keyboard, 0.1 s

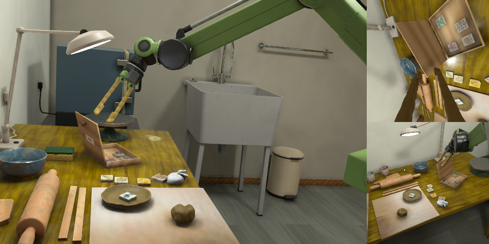R -232 266 1165, -46 84 -30, 81 53 23, 32. Camera 447, 2 22 97, 100 -10 0

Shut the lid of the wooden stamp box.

> a12 r2 w19 i1 q3 j2
